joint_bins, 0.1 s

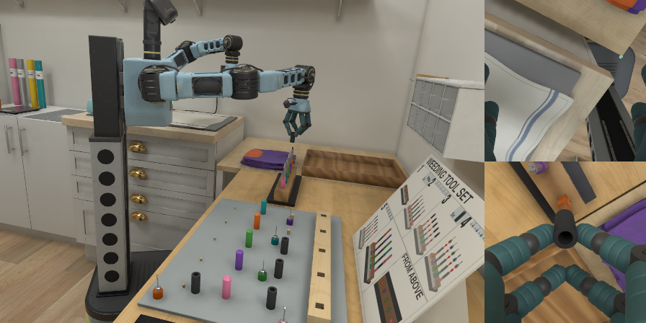R joints 95 16 -87 52 91 -97 -85, 600 -124 196, -1 0 -100, -53 85 1, 12, tips 19 -14 130, 19 14 131, -19 6 128, -19 -6 128. L joints 131 59 -107 115 -63 98 -34, 394 226 299, 0 0 -100, 0 -100 0, 112, tips 19 66 131, 19 -66 131, -19 -66 131, -19 66 131. Torso joints 623. Base. Camera 106 -1357 466, 22 93 -29, 98 -21 6

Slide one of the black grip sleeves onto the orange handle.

128 127 128 127 128 128 128 0 128 128 128 128 128 128 128 128 128 128 128 128 128 128 128 128 128 128 128 255 128 128 128 128 128 128 128 128 128 128 128 128 128 128 128 128
